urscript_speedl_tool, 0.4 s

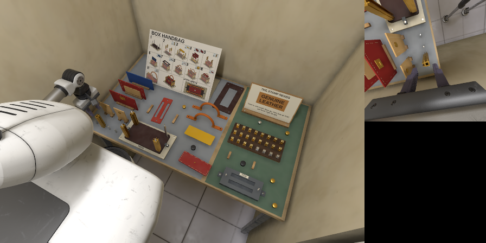R -466 862 636, 0 100 1, -48 1 -88, 38. Base. Camera 1007, -4 84 54, 100 4 0

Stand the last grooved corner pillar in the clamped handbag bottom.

speedl(in_tool([-0.005, 0.003, 0.026, -0.01, 0.01, -0.05]), a=5)
rq_move(166)
set_base([0.000, 0.000, 0.000])
